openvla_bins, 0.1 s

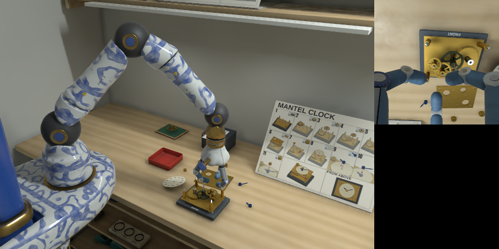R 90 195 1097, 0 89 45, -49 -39 78, 31, tips 0 -25 132, 20 11 132, -20 11 132. Base. Camera 766, 0 -89 -45

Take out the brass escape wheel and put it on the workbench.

128 133 129 128 128 128 63 128 128 128 128 128 128 128 128 128 128 128 128
